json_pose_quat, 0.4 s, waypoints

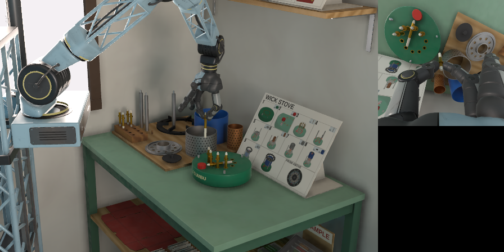R 611 302 1020, -5 4 -100, -71 71 6, 5, tips 0 -15 175, 30 106 171, 0 13 177, -30 97 176. Base. Camera 386 -1726 1717, 7 94 -34, 100 -8 1
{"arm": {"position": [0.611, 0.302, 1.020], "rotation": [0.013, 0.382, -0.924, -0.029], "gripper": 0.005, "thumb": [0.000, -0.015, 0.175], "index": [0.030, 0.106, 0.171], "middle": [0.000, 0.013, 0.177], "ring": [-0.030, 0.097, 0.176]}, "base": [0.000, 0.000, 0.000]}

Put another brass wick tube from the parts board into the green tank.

{"arm": {"position": [0.704, 0.209, 0.996], "rotation": [0.005, 0.269, -0.963, -0.028], "gripper": 0.000, "thumb": [0.000, -0.008, 0.173], "index": [0.030, 0.109, 0.170], "middle": [0.000, 0.002, 0.173]}}
